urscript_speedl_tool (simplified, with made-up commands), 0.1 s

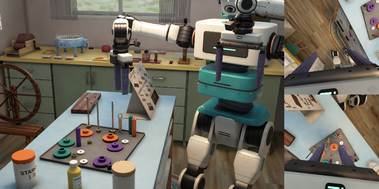R -86 446 1383, 1 100 1, 48 0 -87, 58. L 330 318 1093, 0 100 0, -81 0 59, 128. Base. Camera 1419, 0 32 95, 100 -1 0

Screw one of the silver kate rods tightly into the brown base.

right: speedl(in_tool([-0.097, -0.067, 0.089, 0.04, 0.00, 0.29]), a=5)
right: rq_move(218)
left: speedl(in_tool([0.000, 0.000, 0.000, 0.00, 0.00, 0.00]), a=5)
left: rq_move(0)
set_base([0.000, 0.000, 0.00])
